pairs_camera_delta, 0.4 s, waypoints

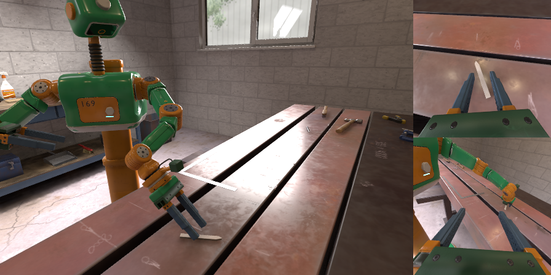R -414 13 660, 92 22 31, 27 21 -94, 80. L -22 224 594, 64 77 -1, -37 30 -88, 36. Camera 1283, -2 -95 -32

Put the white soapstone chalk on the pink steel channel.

R: position x=+0 y=+0 z=+0 rotation rx=-0.1 ry=+0.0 rz=+0.0 | L: position x=+10 y=+10 z=+5 rotation rx=-0.9 ry=+0.2 rz=-0.6
